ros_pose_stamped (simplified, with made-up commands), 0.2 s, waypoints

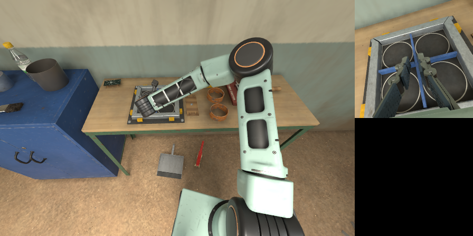R 521 420 895, 76 23 -61, 29 -96 0, 18. Base. Camera -8 155 1454, 59 16 -79, 26 -97 0
pose: {position: {x: 0.5212, y: 0.4200, z: 0.8949}, orientation: {x: -0.887, y: -0.132, z: -0.437, w: 0.065}}
gripper: {position: 0.0180}
base: {forward: 0.0000, left: 0.0000, turn_left: 0.000}

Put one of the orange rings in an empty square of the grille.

pose: {position: {x: 0.5282, y: 0.3939, z: 0.9229}, orientation: {x: -0.891, y: -0.101, z: -0.439, w: 0.050}}
gripper: {position: 0.0300}
base: {forward: 0.0001, left: 0.0000, turn_left: 0.000}
